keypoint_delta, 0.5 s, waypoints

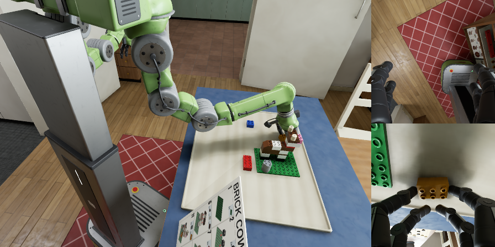R 462 684 722, 39 92 6, -16 0 99, 47, tips 18 -32 146, 18 32 146, -18 11 147, -18 -12 147. L -310 583 1279, 0 100 0, 81 0 -58, 126, tips 18 74 147, 18 -74 147, -18 -74 147, -18 74 147. Base. Camera 1580, 1 65 76, 100 -1 0

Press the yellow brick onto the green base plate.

R500500500497500519503500481t500514496i500480494m500476489r500522490 L500500500500500500500500500 B500500500
